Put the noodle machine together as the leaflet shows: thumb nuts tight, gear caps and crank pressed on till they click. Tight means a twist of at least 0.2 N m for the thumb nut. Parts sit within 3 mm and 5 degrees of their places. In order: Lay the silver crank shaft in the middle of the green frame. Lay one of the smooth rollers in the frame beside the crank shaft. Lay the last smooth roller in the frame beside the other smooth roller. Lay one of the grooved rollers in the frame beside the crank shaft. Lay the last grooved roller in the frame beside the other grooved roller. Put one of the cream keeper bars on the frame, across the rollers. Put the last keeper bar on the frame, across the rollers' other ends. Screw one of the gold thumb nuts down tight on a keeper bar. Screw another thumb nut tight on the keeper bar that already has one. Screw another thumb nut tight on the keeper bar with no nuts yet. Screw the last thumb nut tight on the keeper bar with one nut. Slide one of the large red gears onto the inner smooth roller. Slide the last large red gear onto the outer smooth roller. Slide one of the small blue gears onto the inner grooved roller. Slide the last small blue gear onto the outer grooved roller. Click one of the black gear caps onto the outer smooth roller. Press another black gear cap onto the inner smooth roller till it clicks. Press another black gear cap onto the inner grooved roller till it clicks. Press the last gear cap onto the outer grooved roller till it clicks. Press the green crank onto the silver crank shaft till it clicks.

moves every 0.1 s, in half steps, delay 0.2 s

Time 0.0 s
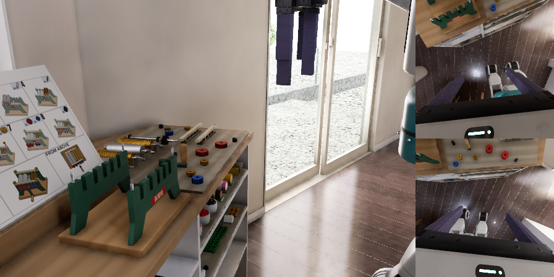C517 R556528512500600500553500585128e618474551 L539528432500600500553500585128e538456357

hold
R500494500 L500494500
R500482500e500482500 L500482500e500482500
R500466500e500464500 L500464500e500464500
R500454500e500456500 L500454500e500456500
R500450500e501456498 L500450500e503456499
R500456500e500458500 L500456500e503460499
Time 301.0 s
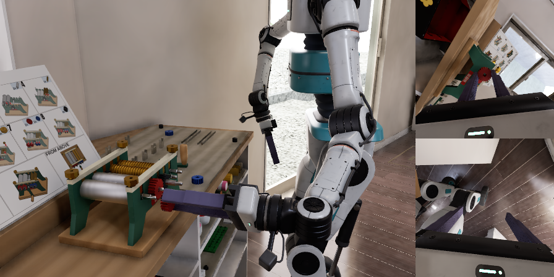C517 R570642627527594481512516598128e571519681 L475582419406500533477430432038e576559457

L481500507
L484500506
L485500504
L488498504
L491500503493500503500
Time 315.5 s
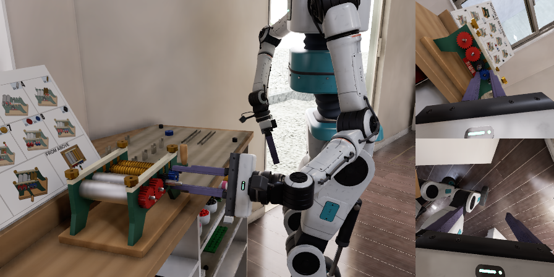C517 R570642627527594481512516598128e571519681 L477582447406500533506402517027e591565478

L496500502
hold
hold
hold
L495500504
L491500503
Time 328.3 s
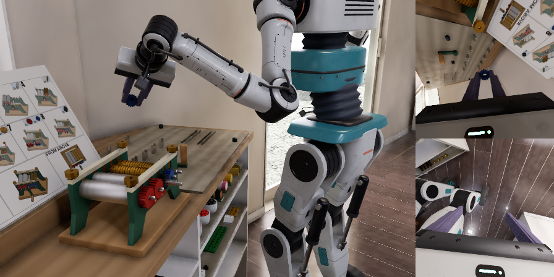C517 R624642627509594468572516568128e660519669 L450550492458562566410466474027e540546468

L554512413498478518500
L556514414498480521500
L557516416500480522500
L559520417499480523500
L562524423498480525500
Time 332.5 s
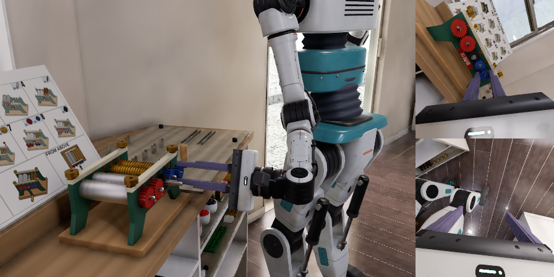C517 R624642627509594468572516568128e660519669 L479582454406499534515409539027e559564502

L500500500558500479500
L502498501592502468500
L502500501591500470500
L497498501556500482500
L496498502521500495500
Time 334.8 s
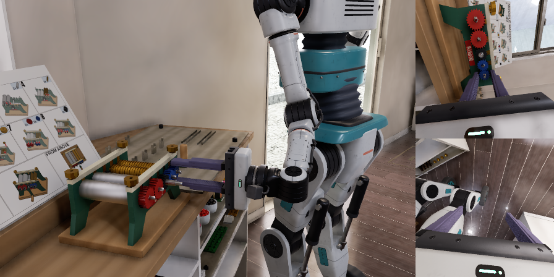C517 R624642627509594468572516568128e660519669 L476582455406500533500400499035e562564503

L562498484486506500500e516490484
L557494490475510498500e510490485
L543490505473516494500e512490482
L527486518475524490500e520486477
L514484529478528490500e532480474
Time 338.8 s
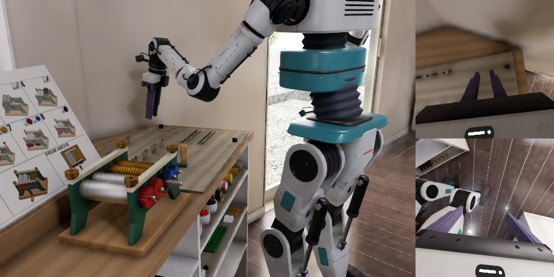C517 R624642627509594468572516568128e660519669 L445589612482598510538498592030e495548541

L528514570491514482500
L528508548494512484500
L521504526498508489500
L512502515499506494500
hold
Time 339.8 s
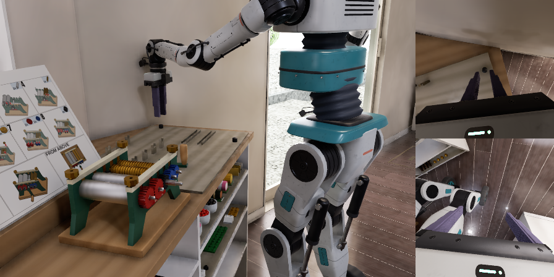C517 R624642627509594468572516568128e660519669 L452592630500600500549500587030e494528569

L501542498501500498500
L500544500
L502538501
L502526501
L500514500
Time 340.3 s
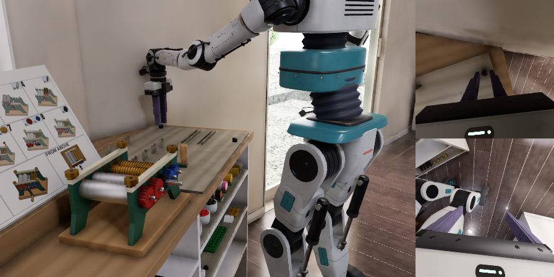C517 R624642627509594468572516568128e660519669 L452602630501600500549499587030e495528569

hold
hold
L500498500500498500470
hold
hold
hold
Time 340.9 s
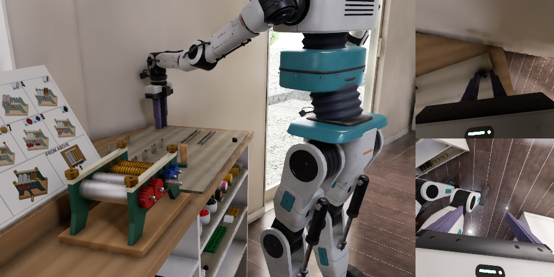C517 R624642627509594468572516568128e660519669 L452604630501600500549499587030e496528570

hold
hold
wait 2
L499480502
L500456500
L508432496
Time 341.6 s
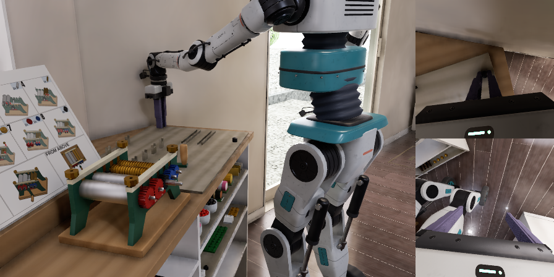C517 R624642627509594468572516568128e660519669 L452604630501600500548499588016e496528570

L518422491500500500500
L525438485
L527462485
L518484491
L508496496
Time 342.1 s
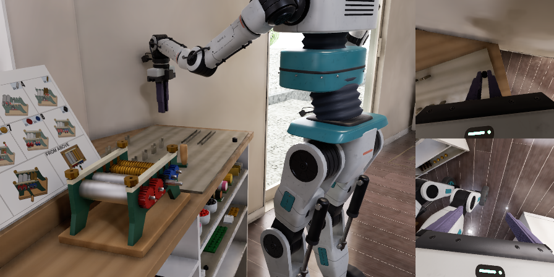C517 R624642627509594468572516568128e660519669 L457586628500600501548499588016e495534564

L501500498
hold
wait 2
B500500504
B500500515
B500500530
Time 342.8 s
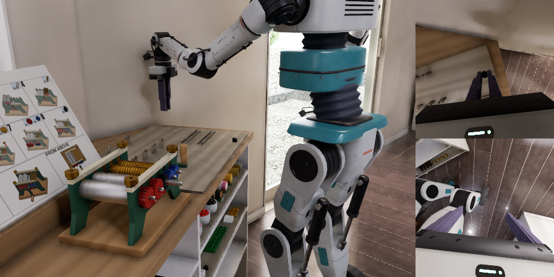C517 R624642627509594468572516568128e660519669 L458586627500600501548499588016e495534564

B500500545
L499500497 B500500557
R497500501 L499500497 B500500565
L499500497 B500500568
B500500568
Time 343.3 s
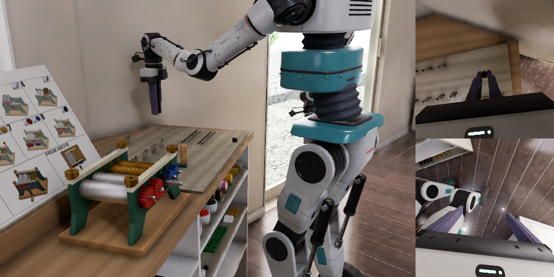C517 R614642630513594469562517576128e644519676 L449586608500600501536499593016e495534550

B500500564
B500500556
B500500544
L499500502 B500500530
R502500501 L501500503 B500500515
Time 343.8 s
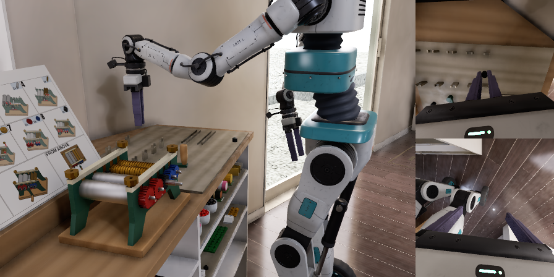C517 R594642631520594473541516589128e611519683 L440586569500600501512499599016e498534524

L501500506
R503500499 L501500503
hold
R500500500
hold
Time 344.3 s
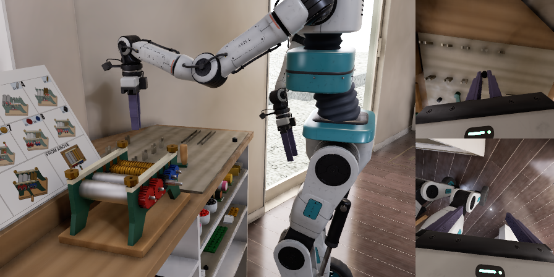C517 R590642631521594475536516592128e604519684 L439586561500600500507500600016e500534519

hold
R500500500 L489496478503496507500
L476490453506492516500
L470486427511490522500
L468482411515488527500
L474476403520486528500
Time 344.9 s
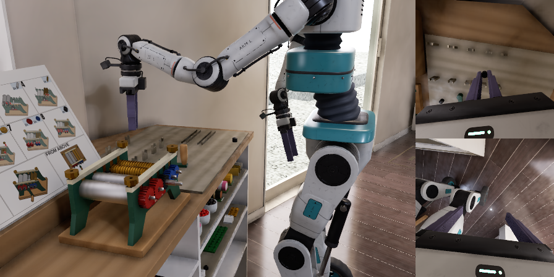C517 R590642631521594475536516592128e604519684 L436585555494600503504498600016e501537514

L484474402521486526500
L497472404522486525500
L511470406523486523500
L521468408523484523500
L530468409524484521500
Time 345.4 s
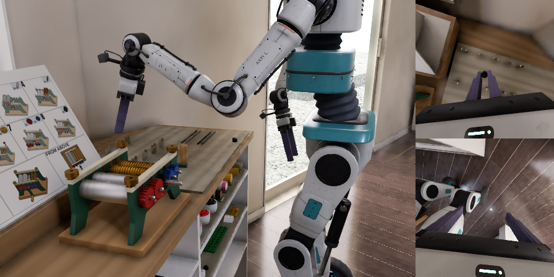C517 R590642631521594475536517592128e604519684 L431578529468593519494478597016e513550489

L539468413525486520500
L544468417525486520500
L549470417525484520500
L552472417525484517500
L555476419525484517500e591522511
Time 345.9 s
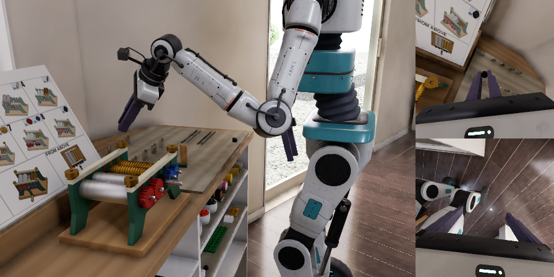C517 R590642631521594475536517592128e604519684 L440569504446577534488453588016e538559473

L558478421527484518500e588518523
L561478421527484518500e583514527
L561480421527484518500e572508529
L561486421527486518500e561506531
L559490419529486517500
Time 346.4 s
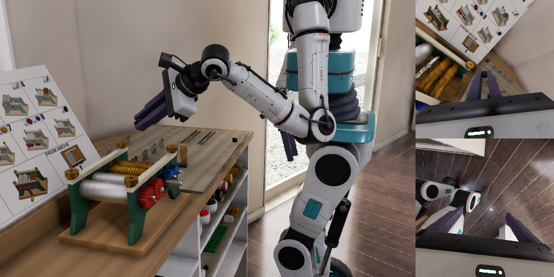C517 R590642631521594475536516592128e604519684 L456561481428557540486431571016e563564475

L560492418529484517500
L559496417529484517500
L557502416529486517500
L554512413529486517500
L546522410530486516500
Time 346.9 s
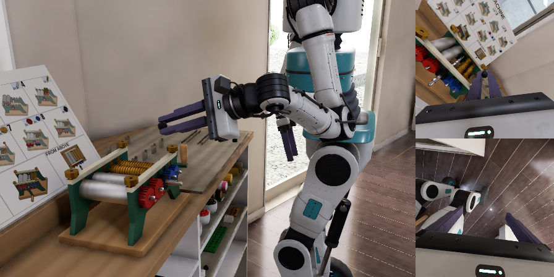C517 R590642631521594475536516592128e604519684 L473557458414532540490413549016e577564482

L537532409532486514500
L522546411531488511500
L507560418529490507500
L489570427527492504500
L475574440524496500500
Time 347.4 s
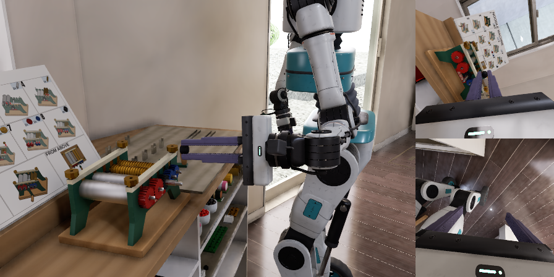C517 R590642631521594475536517592128e604519684 L484566431406505535501402518016e575563476

L471562457518498495500
L476546474511498495500
L486528488505498496500
L493514496
hold
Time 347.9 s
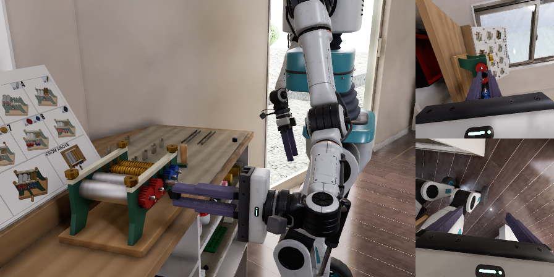C517 R590642631521594475536516592128e604519684 L479580418405499533501400501016e566559465

L498502499501500498500
hold
hold
hold
L484500509500502500500
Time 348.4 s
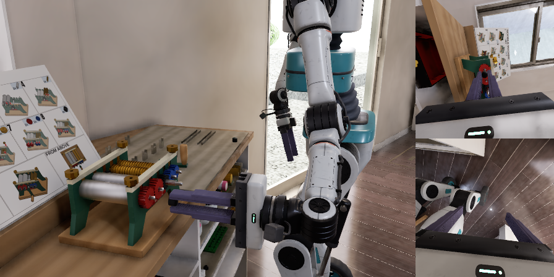C517 R590642631521594475536516592128e604519684 L478582418405500532500400500016e565558464

L468500515
L467498514
L474498509
L482500505
L487502505
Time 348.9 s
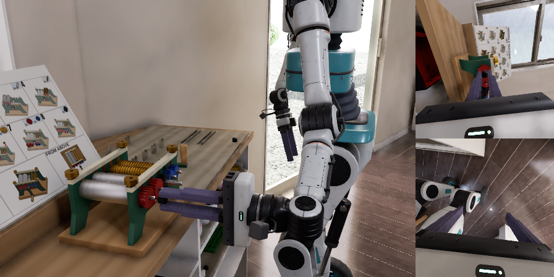C517 R590642631521594475536516592128e604519684 L472582420406500533500400500016e562559465

L488502504
L489500505
L493500503
hold
hold
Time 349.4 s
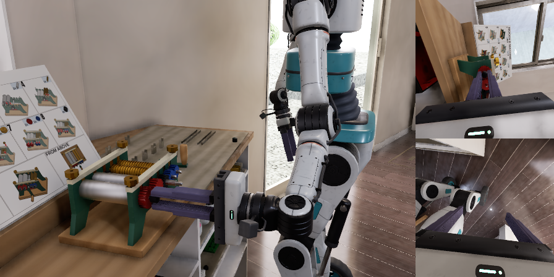C517 R590642631521594475536516592128e604519684 L469582422406500533500400500016e560559466

L493500503
L488500504
L485500504
L481500507
L481500507
L480500508498502499500
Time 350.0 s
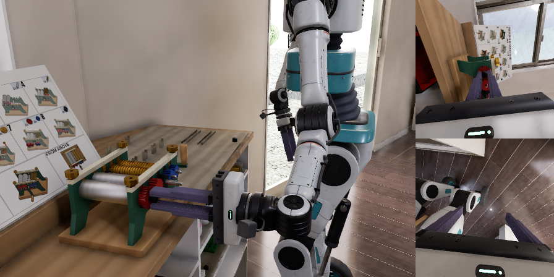C517 R590642631521594475536516592128e604519684 L469582422406500533500400500016e560559466

R500500500
hold
L487500505
L492500504
L499500502
L503500499500500500500
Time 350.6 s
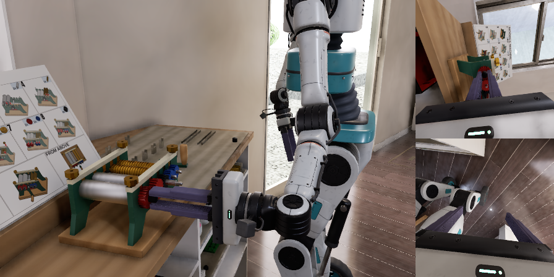C517 R590642631521594475536516592128e604519684 L468582422406500533500400500016e560559465

L506500499
L508500498
hold
hold
hold
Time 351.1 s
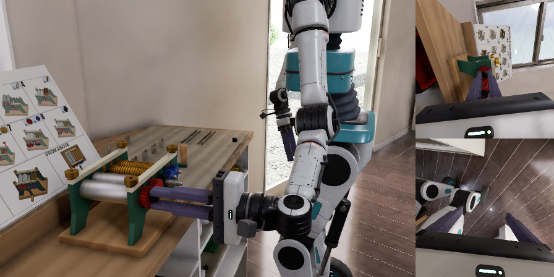C517 R590642631522594475536516592128e604519684 L469582422406500533500400500016e560559465

L504500498500500500510
L507500497500500500508
L507500497
hold
hold
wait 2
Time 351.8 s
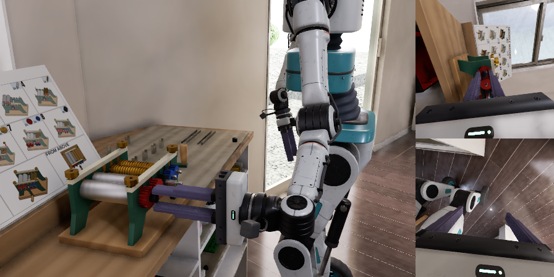C517 R590642631521594475536516592128e604519684 L470582421406500533500400500024e560559465

hold
L522500493498500499500
L543500486496500495505
L550498490490502486500
L545492501485504475500
L537486513487506469500
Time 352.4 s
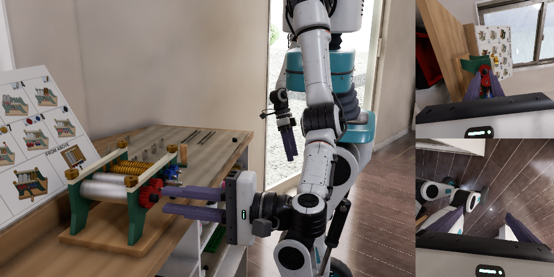C517 R590642631521594475536516592128e604519684 L477582419406506533495400504024e566559465

L529482525494510467500
L524478533499512466500
L519476540501514467500e529486486
L516476544502516468500
L512474549504516469500
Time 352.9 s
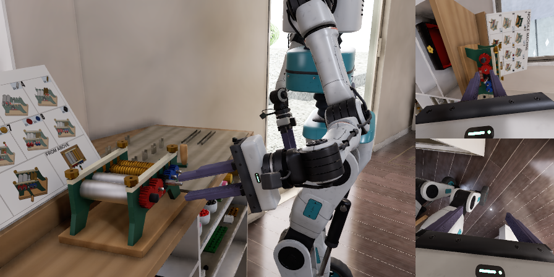C517 R590642631521594475536516592128e604519684 L485578425415535539467406512029e578557465

L512472554506518470500
L511472558506522470500
L509470562506524473500
L507470568508524474500
L507470572508526474500e494462455
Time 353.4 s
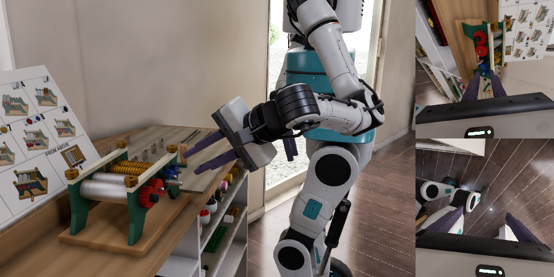C517 R590642631521594475536516592128e604519684 L488570440437556554443419517029e582551457

L506468577507526476500e501446445
L506470584507528478500e491448448
L504470590511530481500e473466462
L502470593510532482500
L500472597507532486500e455474470
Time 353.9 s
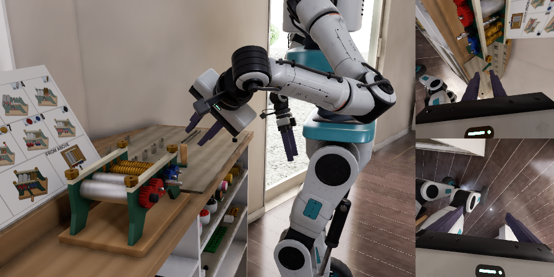C517 R590642631521594475536516592128e604519684 L490561464470563571431434529029e578539443

L499474601507532490500e456466468
L500478604507532493500e449474475
L499484605505530496500
L496488606504530498500
L496490606502530501500
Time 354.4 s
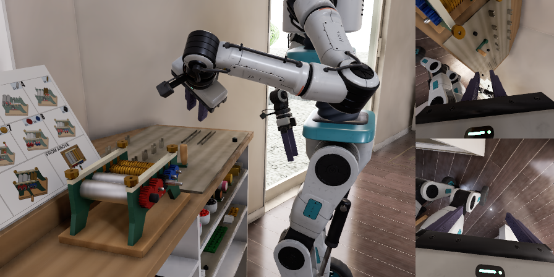C517 R590642631522594475536516592128e604519684 L491555489497561579435439545029e567533437

L495494603499528504500
L495498603497526508500e425486504
L495504603496526509500
L496508599495524511500
L496510592494520513500
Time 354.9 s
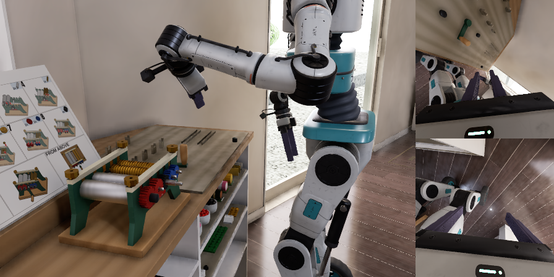C517 R590642631522594475536516592128e604519684 L490554518518563575451439563029e547528436

L496514584493518514500
L498516581490518515500
L497520583489520517500
L500526589485522519500
L503530592482522519500
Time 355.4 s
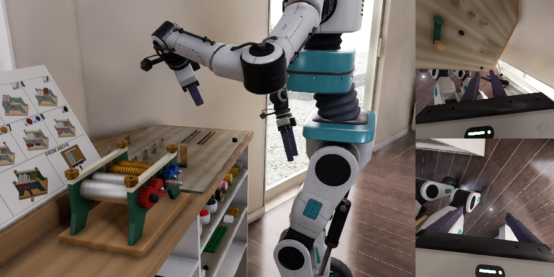C517 R590642631522594475536516592128e604519684 L491558542526572564472442576029e525524442

L507532587481520521500
L509536579480520523500
L514538572478520521500
L517538564477520520500
L521540558477518520500
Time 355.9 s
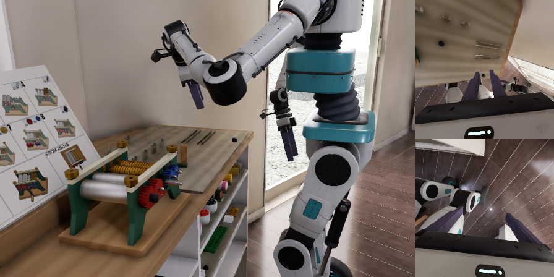C517 R590642631522594475536516592128e604519684 L493568565523587544499455589029e507534468

L526542551477518520500
L530542545478520519500
L537542537478520519500
L549544528478522519500
L560544519479524517500e502504564
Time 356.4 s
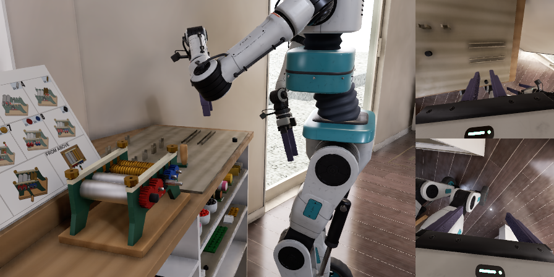C517 R590642631522594475536516592128e604519684 L500579580512597519523479595029e500537493

L573544506481524514500e499496548
L577540494486524510500e501498534
L564526488492518504500e499496516
L545514487497512501500e495492504
L523508491e496494499
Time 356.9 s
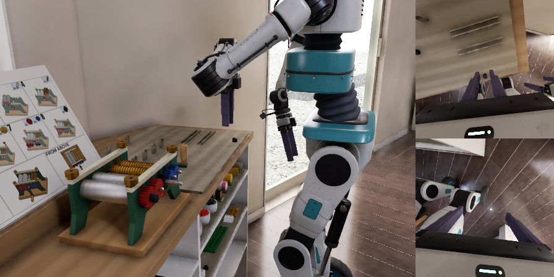C517 R590642631521594475536516592128e604519684 L519591582500600501545499589029e500537509

L509504497500502500500
hold
hold
L501516496499500497500
L501532491
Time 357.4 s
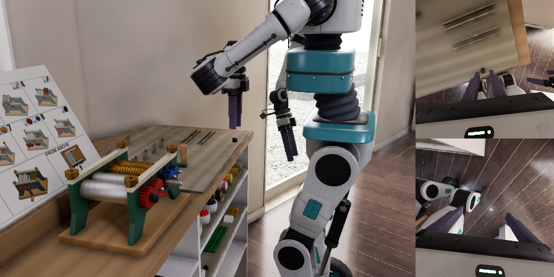C517 R590642631521594475536516592128e604519684 L523592580499600500549500587029e500536510

L500542490
L501544496500502500500
L501536498
L500526500
L500514500
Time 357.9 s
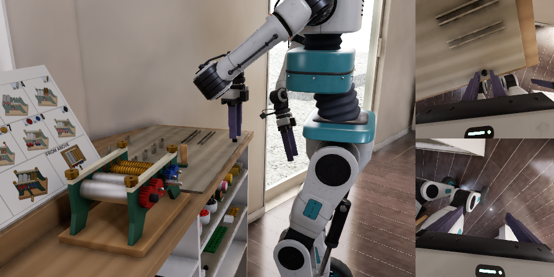C517 R590642631521594475536516592128e604519684 L523602579500600500550500587029e502539507

L500504500
hold
L500500500500500500470
hold
hold
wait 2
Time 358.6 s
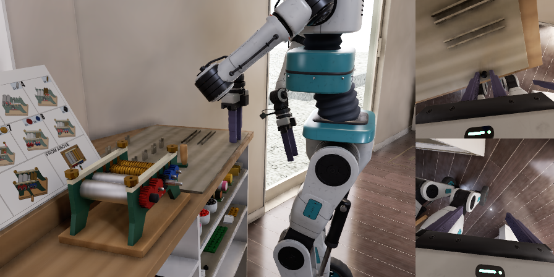C517 R590642631521594475536516592128e604519684 L523605579500600500550500587026e502540507

hold
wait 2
L500474500
L500444500501498498500
L497420501503494499500
L493404500504488498500e469454506
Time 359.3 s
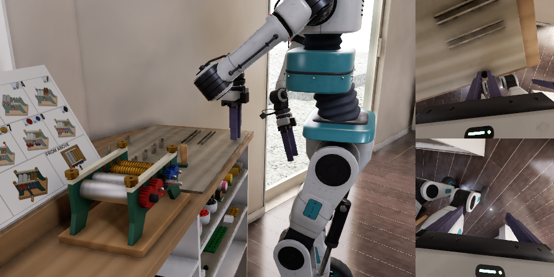C517 R590642631521594475536516592128e604519684 L523600579500600500549500587016e502540507

L487396501509488497500e463444497
L482396502513488495500e474462485
L477398502519490493500
L471400500524490492500
L465406498530492491500
